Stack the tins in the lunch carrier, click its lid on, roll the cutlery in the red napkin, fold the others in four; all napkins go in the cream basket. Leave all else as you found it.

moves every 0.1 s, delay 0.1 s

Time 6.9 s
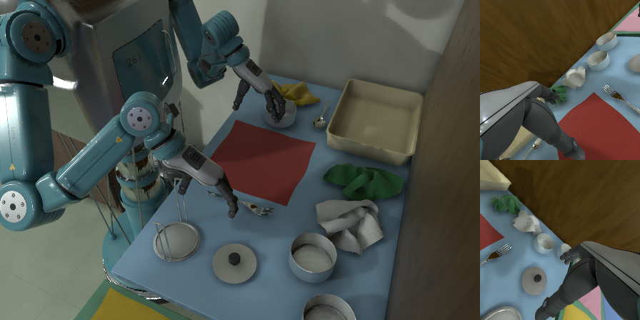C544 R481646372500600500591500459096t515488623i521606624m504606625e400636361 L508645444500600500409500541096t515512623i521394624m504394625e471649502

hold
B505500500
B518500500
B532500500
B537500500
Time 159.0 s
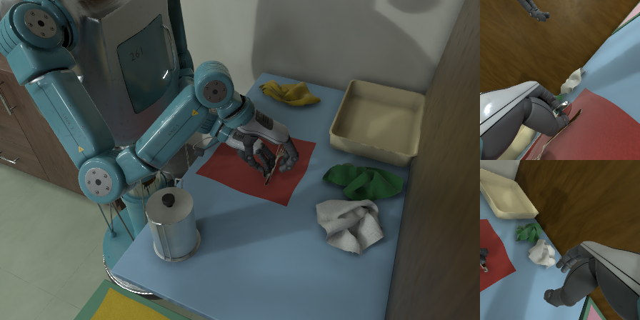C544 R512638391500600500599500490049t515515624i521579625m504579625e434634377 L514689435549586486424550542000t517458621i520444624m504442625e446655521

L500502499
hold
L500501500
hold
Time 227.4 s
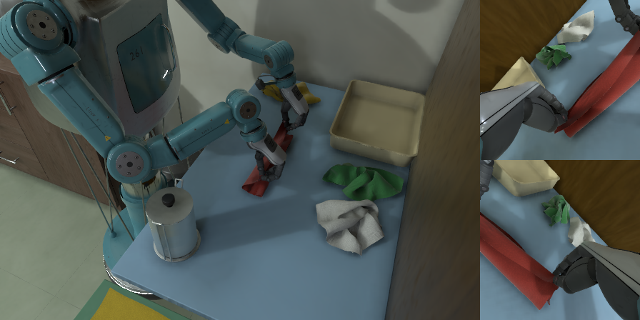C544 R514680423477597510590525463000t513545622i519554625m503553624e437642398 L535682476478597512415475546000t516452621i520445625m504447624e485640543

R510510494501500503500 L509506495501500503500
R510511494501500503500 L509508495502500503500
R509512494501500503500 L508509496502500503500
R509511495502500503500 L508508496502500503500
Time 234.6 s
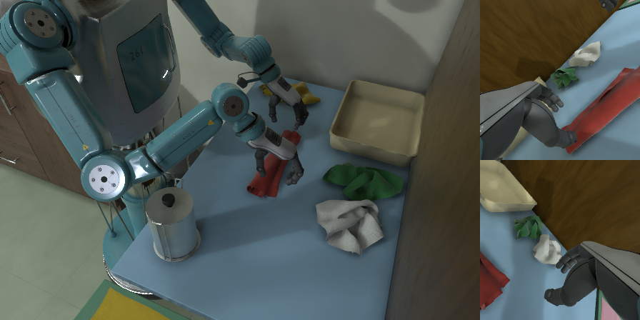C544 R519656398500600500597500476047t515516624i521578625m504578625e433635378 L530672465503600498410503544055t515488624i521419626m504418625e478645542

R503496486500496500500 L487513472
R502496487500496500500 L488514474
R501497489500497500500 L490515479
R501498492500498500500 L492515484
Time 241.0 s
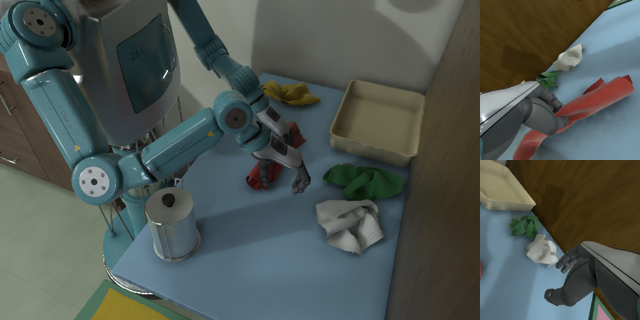C544 R520653389500600500599500484047t515516624i521578625m504578625e432632373 L523684450503600499410503544000t516458622i521444625m504444624e474648529

hold
hold
hold
hold
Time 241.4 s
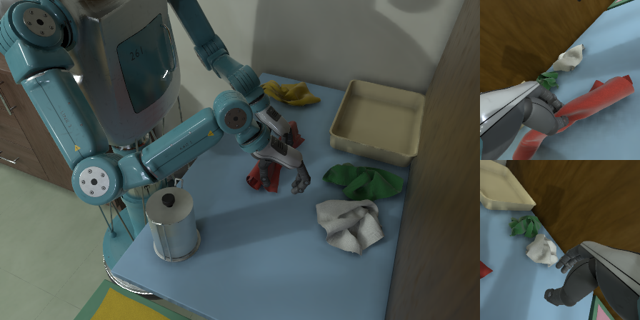C544 R520653389500600500599500484047t515516624i521578625m504578625e432632373 L523683450503600499410503544000t516458622i522444625m504444624e474648529

L500498501
L501496502
L503494504
L505492506
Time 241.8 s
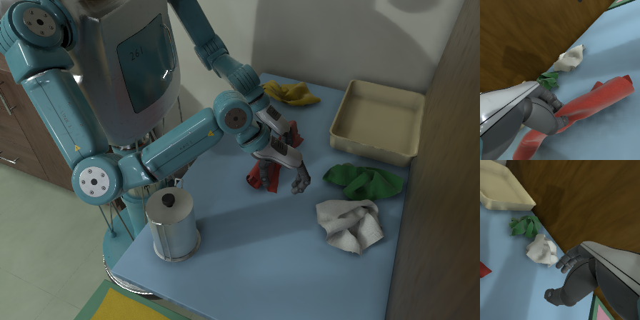C544 R520653389500600500599500484047t515516624i521578625m504578625e432632373 L523683450503600499410503544000t516458622i522444625m504444624e474648529

L507490507
L507488508
L507488508
L507488508
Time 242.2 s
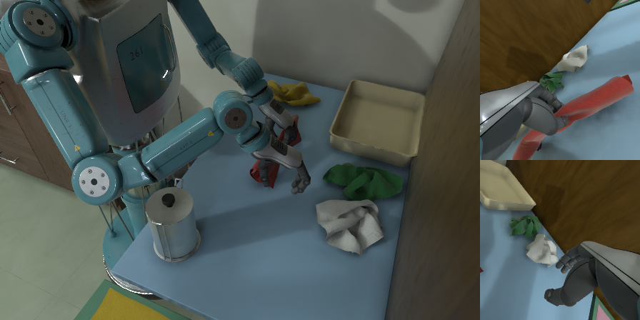C544 R520653389500600500599500484047t515516624i521578625m504578625e432632373 L526679453503600499410503544000t516458622i522444625m504444624e476647531

L507488509
L508488509
L508489509499500500500
L509489511
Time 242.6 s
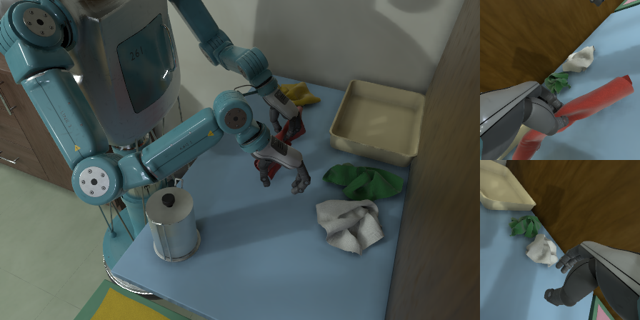C544 R520653389500600500599500484047t515516624i521578625m504578625e432632373 L529673457503600499410503544000t516458622i522444625m504444624e479645534

L511491515
L513492518e508493515
L515494520
L515494521
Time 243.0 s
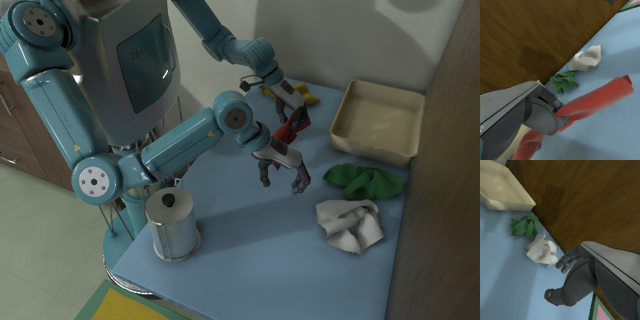C544 R520653389500600500599500484047t515516624i521578625m504578625e432632373 L534669463503600498410504544000t516458622i522444625m504444624e482643540

L515495521
L515495521
L515495522
L515495522
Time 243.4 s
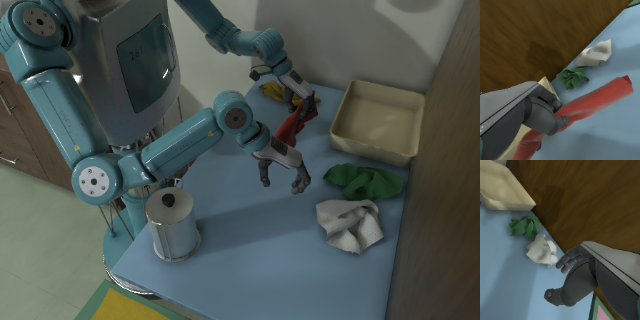C544 R520653389500600500599500484047t515516624i521578625m504578625e432632373 L541667473503600498410504544000t516458622i522444625m504444624e483640546

L515495521
L515495521
L515495522
L515495522
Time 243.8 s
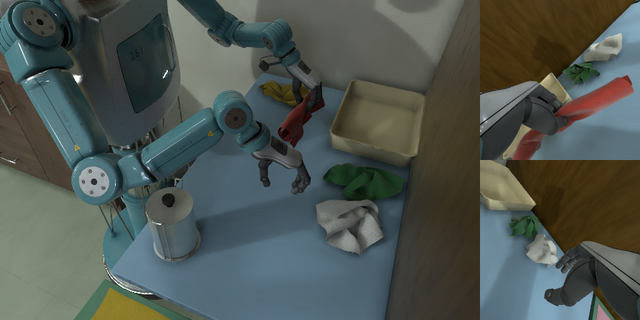C544 R520653389500600500599500484047t515516624i521578625m504578625e432632373 L547665481503600498410503544000t516458622i522444625m504444624e484638551

L516495522
L515494521
L513495519
L511496516
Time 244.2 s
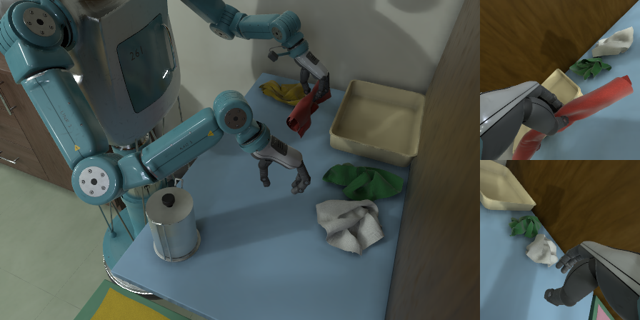C544 R520653389500600500599500484047t515516624i521578625m504578625e432632373 L553663490503600498410503544000t516458622i522444625m504444624e486634557

L509497512
L506498507
L502499503
hold
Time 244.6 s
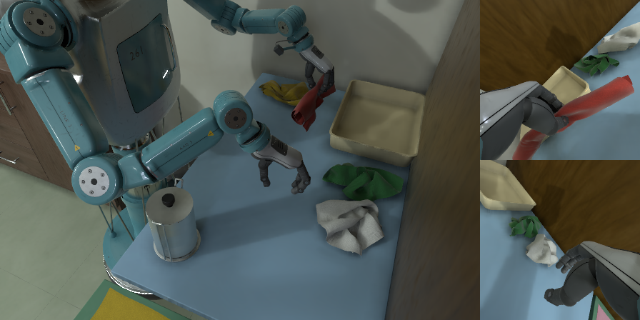C544 R520653389500600500599500484047t515516624i521578625m504578625e432632373 L557662496503600498410503544000t516458622i522444625m504444624e486632559

hold
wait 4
B501500500
B503500500
B505500500
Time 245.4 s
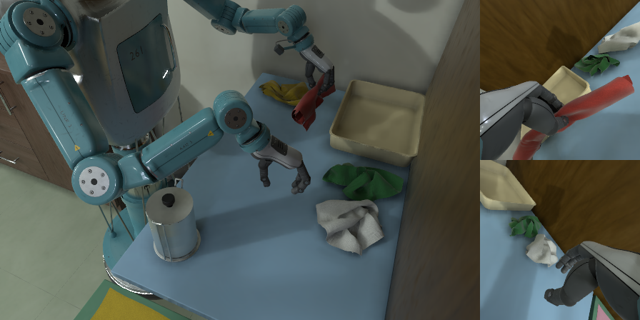C544 R520653389500600500599500484047t515516624i521578625m504578625e432632373 L557662496503600498410504544000t516458622i522444625m504444624e486632559

B506500500
B507500500
B508500500
B509500500
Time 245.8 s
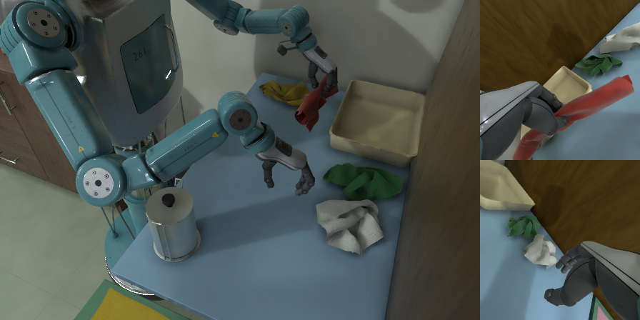C544 R523653388500600500599500484047t515516624i521578625m504578625e435632372 L560662494503600498410504544000t516458622i522444625m504444624e490632558

B509500500
B510500500
B510500500
B510500500
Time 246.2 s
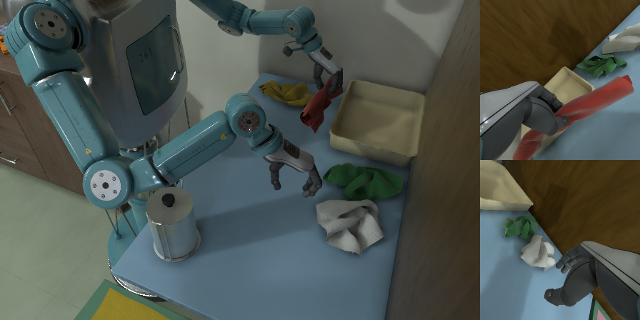C544 R527653386500600500599500484047t515516624i521578625m504578625e439632370 L564662493503600498410504544000t516458622i522444625m504444624e494632557

B510500500
B509500500
B508500500
B508500500
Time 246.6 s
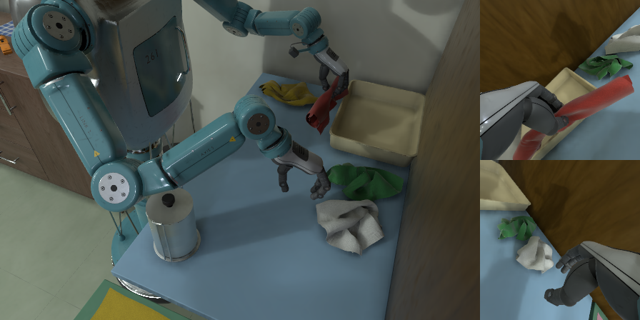C544 R531653385500600500599500484047t515516624i521578625m504578625e442632369 L567662492503600498410503544000t516458622i522444625m504444624e497632555

B507500500
B505500500
B504500500
B503500500
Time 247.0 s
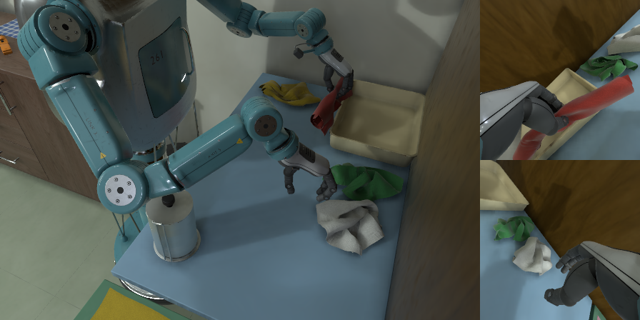C544 R534653384500600500599500484047t515516624i521578625m504578625e445632368 L570662490503600498410503544000t516458622i522444625m504444624e499632554

hold
hold
hold
hold
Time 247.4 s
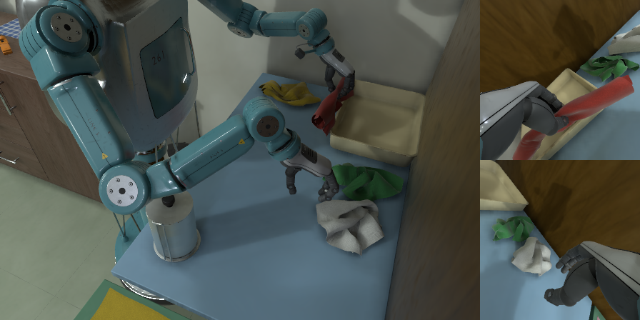C544 R534653384500600500599500484047t515516624i521578625m504578625e446632368 L571662490503600498410503544000t516458622i522444625m504444624e500632554

hold
hold
hold
hold
hold
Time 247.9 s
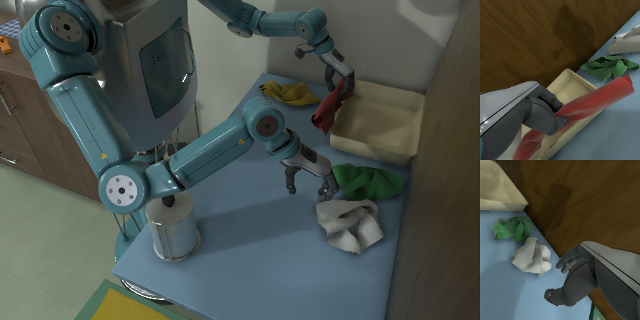C544 R534653384500600500599500484047t515516624i521578625m504578625e446632368 L571662490503600498410503544000t516458622i522444625m504444624e500632554

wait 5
L503499501
L506499502
L511499505500499501500
L516498507501499501500
L520498508501500501500
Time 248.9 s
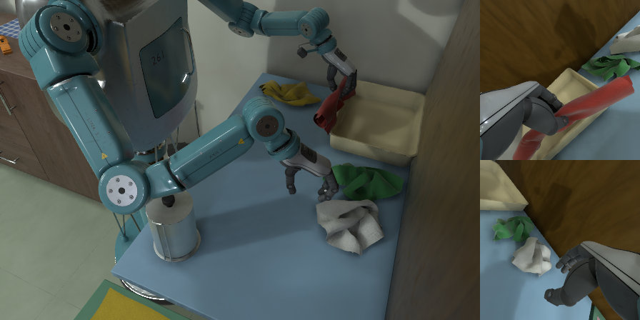C544 R534653384500600500599500484047t515516624i521578625m504578625e446632368 L574662492502600498410503543000t516458622i522444625m504444624e502631553

L522498509501500501500
L523501508501499502500
L522505505502499503500
L519511501502499503500
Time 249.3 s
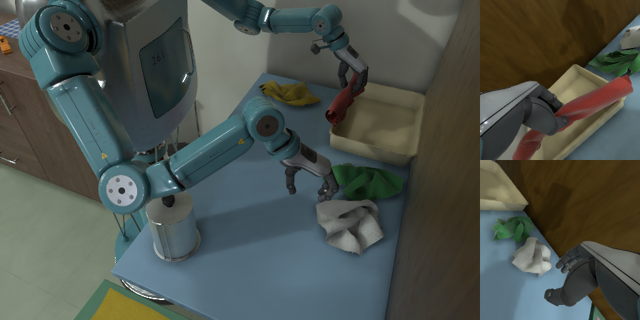C544 R534653384500600500599500484047t515516624i521578625m504578625e446632368 L584662495499600500410499543000t516458622i522444625m504444624e508628549

L517515499502500504500
L515516497502500504500
L513514497502500504500
L508511498502500503500
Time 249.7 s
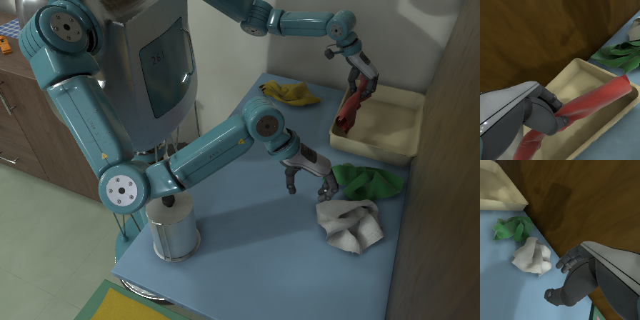C544 R534653384500600499599500484047t515516624i521578625m504578625e446632368 L590667495494600503410493543000t516458622i522444625m504444624e511626544

L505506499
L503503499
L501501500500500500500
hold
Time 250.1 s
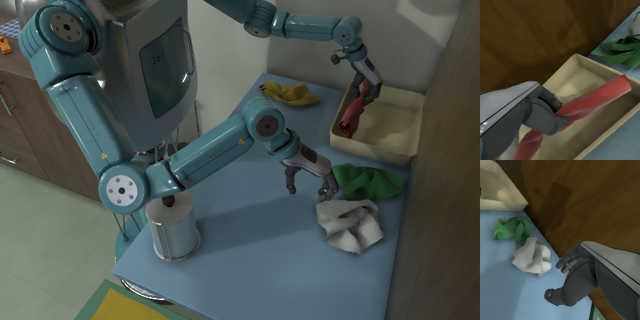C544 R534653384500600500599500484047t515516624i521578625m504578625e446632368 L593671494491600504410490542000t516458622i522444625m504444624e514625540

hold
hold
hold
hold
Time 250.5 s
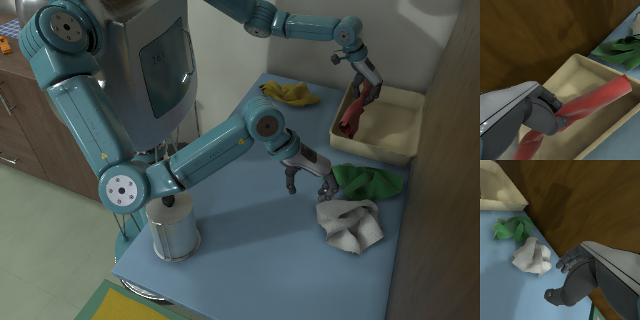C544 R534653384500600500599500484047t515516624i521578625m504578625e446632368 L592671494491599504410490542000t516458622i522444625m504444624e514625540

hold
hold
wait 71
L500503500500499501500
L500507501501498501500
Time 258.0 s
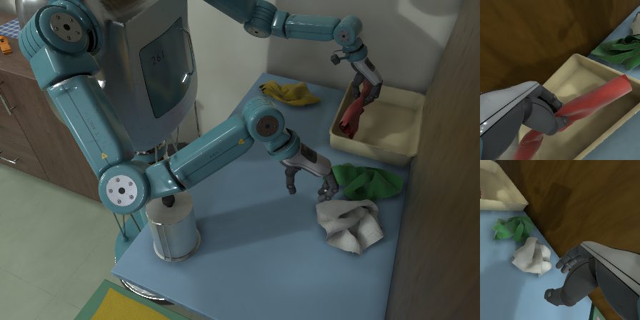C544 R534653384500600500599500484047t515516624i521578625m504578625e446632368 L592671494490599504410489542000t516458622i522444625m504444624e514626539

L501511502501497501500
L501514503501497502500
L500515503501497502500
L501515502501497502500
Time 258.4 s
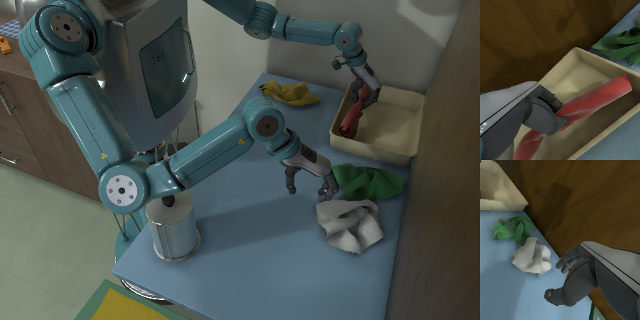C544 R534653384500600500599500484047t515516624i521578625m504578625e446632368 L593676495488599505409487538000t516458622i522444625m504444624e514626538

L502515501501498502500
L503513499501499502500
L504512498501499502500
L504511498501500502500
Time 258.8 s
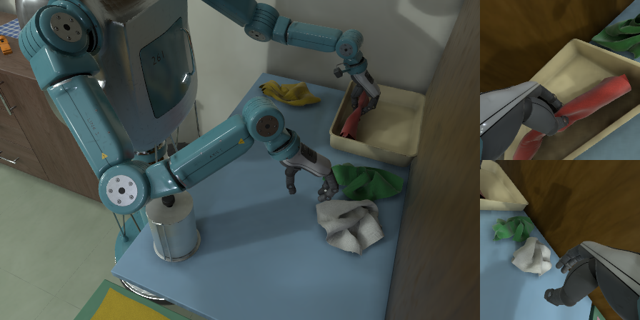C544 R534653384500600500599500484047t515516624i521578625m504578625e446632368 L594683496484599506408483535000t516458622i522444625m504444624e515626533

L504511498501500502500
L505509498500500502500
L504508498500500502500
L505507498
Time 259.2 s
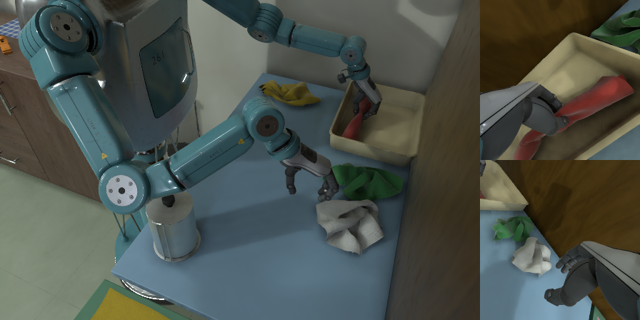C544 R534653384500600500599500484047t515516624i521578625m504578625e446632368 L595687495481598507409480535000t516458622i522444625m504444623e517623528

L506506497501500501500
L507504497
L507504497
L507503497501500501500
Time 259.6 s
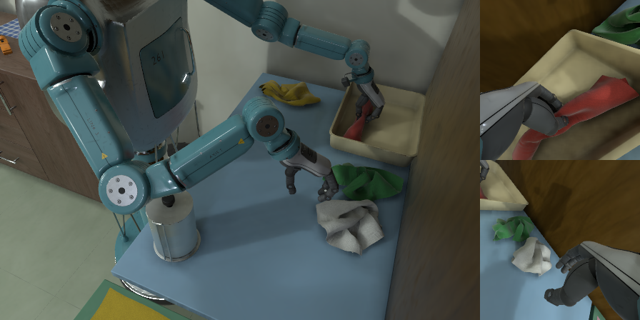C544 R534653384500600500599500484047t515516624i521578625m504578625e446632368 L598689494480598508409479535000t516458622i522444625m504444623e519620523

L506502497
L504501497
hold
hold
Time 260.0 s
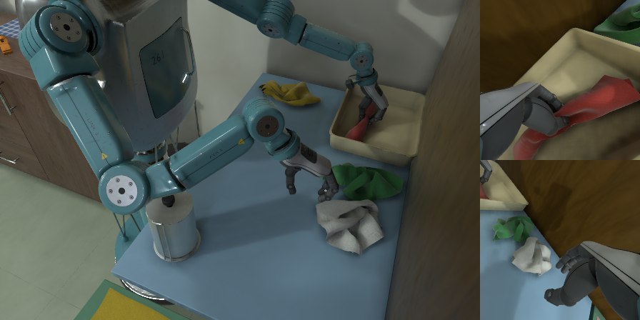C544 R534653384500600500599500484047t515516624i521578625m504578625e446632368 L600690493479597508409477535000t515458622i522444624m504444623e523613515

hold
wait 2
Lt501490497i499508497
Lt501498500i499503499m500499501
Lt500507502i499496501m500495502
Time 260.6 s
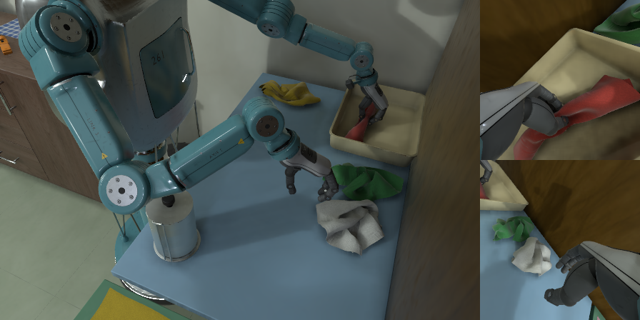C544 R534653384500600500599500484047t515516624i521578625m504578625e446632368 L600690493479597509409477535000t515458622i521444625m504444623e523613515

Lt500510502i500494501m500494502
Lt500511502i500494501
Lt500506501
Li500499500
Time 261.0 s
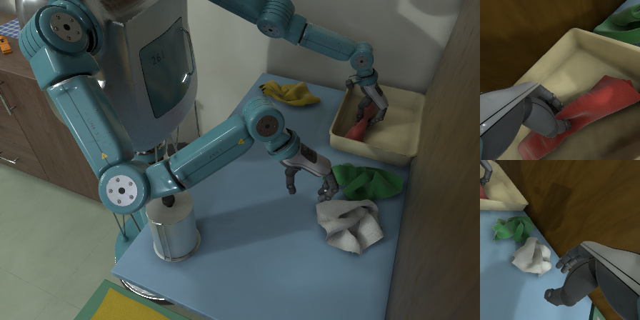C544 R534653384500600500599500484047t515516624i521578625m504578625e446632368 L600690493479597509409477535014t515467624i521439626m504439626e523613515

hold
Lt500503500i500497500m500497500
hold
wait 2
Lt500503500i500497500m500496500
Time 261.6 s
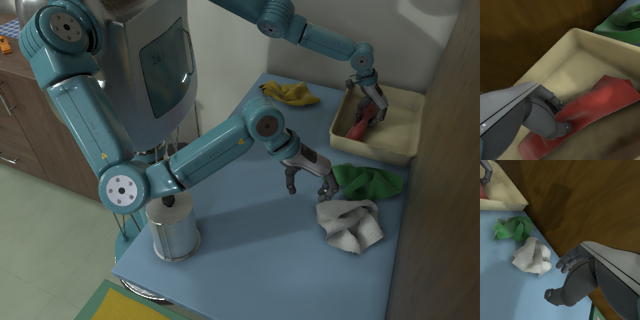C544 R534653384500600500599500484047t515516624i521578625m504578625e446632368 L600690493479597509409477535021t515471625i521435626m504436626e523613515

Lt500503500
hold
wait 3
Lt500504500i500497500m500497500
hold
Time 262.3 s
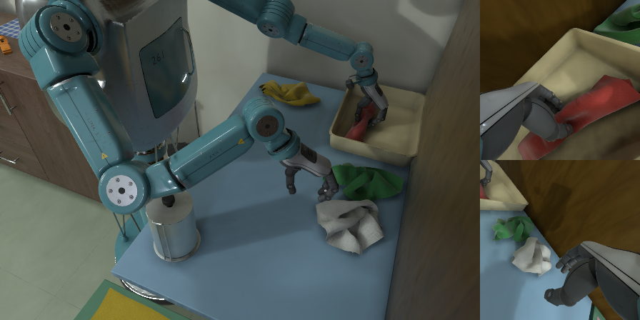C544 R534653384500600500599500484047t515516624i521578625m504578625e446632368 L600690493479597509409477535028t515474625i521432626m504431626e523613515

Lt500503500
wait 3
Lt500503500i500496500m500497500
hold
hold
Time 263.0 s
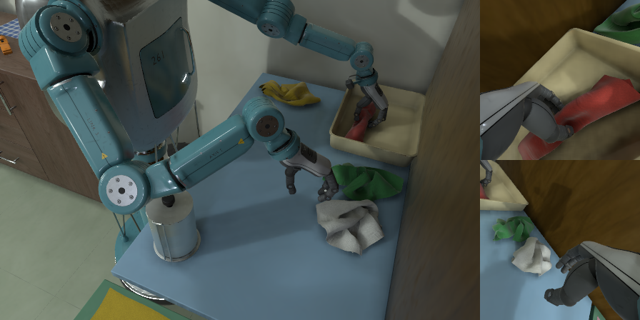C544 R534653384500600500599500484047t515516624i521578625m504578625e446632368 L600690493479597508409477535036t515478625i521428626m504428626e523613515

hold
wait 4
L501498500
L501496500t501502500i500499500m500499500
L500493500499500499500
